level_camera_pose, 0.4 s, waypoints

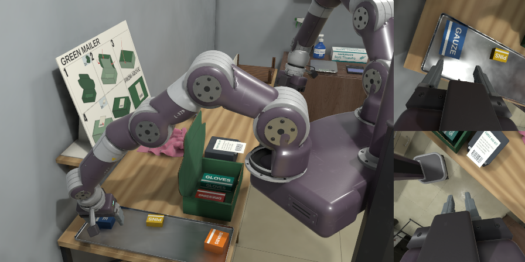R 308 595 1244, -21 97 -15, -57 0 82, 28. L -261 779 863, 10 90 42, 99 -9 -4, 74. Base. Camera 841, 0 49 87, 100 0 0
R577649561479597485443500582028 L435695466510590542599491496074 B500500500

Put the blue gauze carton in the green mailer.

R577649561478596485443500582028 L429693472509584554599499484074 B500501499
